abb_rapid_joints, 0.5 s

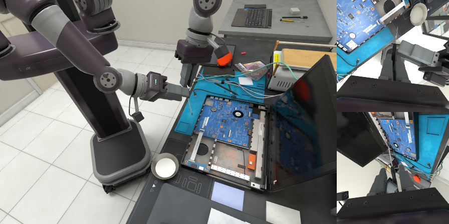R joints -44 58 18 70 121 37 155, 433 338 927, 14 86 -49, -60 -32 -73, 32. L joints 35 47 -9 108 22 45 130, 411 368 950, 3 -30 -95, 3 -95 30, 10. Torso joints 734. Camera 811 177 1291, -66 19 -73, 38 92 -10
T_ROB_R: MoveAbsJ [-44.5,58.1,18.4,69.7,121.5,36.9,155.5], vmax, fine, tool0;
T_ROB_R: g_MoveTo 31.9;
T_ROB_L: MoveAbsJ [35.3,46.9,-9.2,108.2,21.6,44.9,130.0], vmax, fine, tool0;
T_ROB_L: g_MoveTo 10.0;
Set_torso [733.8];

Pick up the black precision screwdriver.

T_ROB_R: MoveAbsJ [-45.9,63.8,15.3,64.1,119.4,34.8,159.4], vmax, fine, tool0;
T_ROB_L: MoveAbsJ [35.3,46.9,-9.2,108.2,21.6,45.0,130.0], vmax, fine, tool0;
T_ROB_L: g_MoveTo 0.0;
